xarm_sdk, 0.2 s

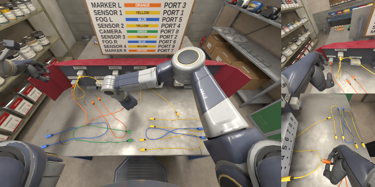R 459 74 907, 50 21 -84, -41 -80 -44, 2, tips 18 34 106, 19 58 108, 7 45 63, -10 43 56, -22 42 51. L 473 446 1103, 19 -32 -93, -87 -50 -1, 15, tips 17 -26 106, 17 -68 108, 6 -43 74, -10 -40 66, -21 -39 60. Base. Head 0 52. Camera 108 3 1435, 61 0 -79, 0 -100 0
right.set_servo_cartesian([458.9, 73.6, 906.9, -152.1, -18.4, -36.4])
right.set_gripper_position(20)
right.move_thumb(18.0, 34.0, 105.8)
right.move_index(18.9, 57.8, 107.9)
right.move_middle(6.6, 44.7, 62.8)
right.move_ring(-10.2, 43.3, 55.5)
right.move_little(-21.9, 41.7, 50.7)
left.set_servo_cartesian([472.6, 446.1, 1102.6, -179.6, -22.1, -60.1])
left.set_gripper_position(133)
left.move_thumb(16.9, -25.8, 106.0)
left.move_index(17.4, -68.4, 107.6)
left.move_middle(6.5, -43.3, 74.4)
left.move_ring(-9.9, -40.4, 66.1)
left.move_little(-21.4, -39.3, 59.8)
base.move(0.0, 0.0, 0.0)
head.move(-0.1, 52.0)

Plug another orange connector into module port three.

right.set_servo_cartesian([483.1, 78.3, 897.8, -147.1, -16.7, -24.9])
right.set_gripper_position(0)
right.move_thumb(20.0, 43.0, 101.8)
right.move_index(20.9, 46.8, 101.9)
right.move_middle(6.6, 44.8, 62.7)
right.move_ring(-10.4, 43.6, 55.3)
right.move_little(-21.5, 41.7, 50.8)
left.set_servo_cartesian([472.7, 446.0, 1102.6, -179.5, -22.1, -60.1])
left.set_gripper_position(137)
left.move_index(17.6, -68.1, 107.5)
left.move_middle(6.5, -43.3, 73.8)
left.move_ring(-10.0, -40.5, 66.1)
left.move_little(-20.7, -39.5, 59.2)
base.move(0.1, 0.1, 0.0)
head.move(-0.3, 52.0)
